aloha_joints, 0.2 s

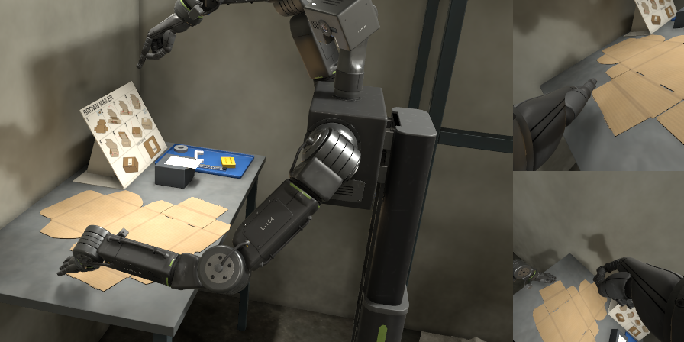R joints 157 -4 -120 75 -51 71 -116, 466 91 1413, 0 0 -100, 100 0 0, 0, tips 28 65 79, 24 89 104, 4 34 54, -8 31 50, -19 32 45. L joints 35 28 -25 67 66 -63 -14, 597 201 905, -17 -34 -92, -91 41 2, 22, tips 46 -87 62, 22 -116 87, 3 -128 86, -14 -122 82, -33 -104 71. Torso joints 830. Base. Camera 82 1271 1699, 12 -91 -39, -98 -16 7
[0.605, 0.482, -0.435, 1.174, 1.148, -1.095, -0.240, 0.27, 0.046, -0.087, 0.062, 0.022, -0.116, 0.087, 0.003, -0.128, 0.086, -0.014, -0.122, 0.082, -0.033, -0.104, 0.071, 2.734, -0.063, -2.096, 1.311, -0.892, 1.246, -2.027, 0.00, 0.028, 0.065, 0.079, 0.024, 0.089, 0.104, 0.004, 0.034, 0.054, -0.008, 0.031, 0.050, -0.019, 0.032, 0.045, 0.830, 0.000, 0.000, 0.000]

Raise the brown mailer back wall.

[0.808, 0.404, -0.661, 1.052, 1.063, -1.063, -0.297, 0.29, 0.046, -0.087, 0.062, 0.023, -0.120, 0.082, 0.003, -0.128, 0.086, -0.014, -0.122, 0.082, -0.034, -0.105, 0.070, 2.734, -0.064, -2.094, 1.306, -0.890, 1.249, -2.028, 0.00, 0.028, 0.066, 0.079, 0.024, 0.093, 0.102, 0.004, 0.034, 0.054, -0.009, 0.032, 0.050, -0.018, 0.032, 0.045, 0.829, 0.000, 0.000, 0.000]
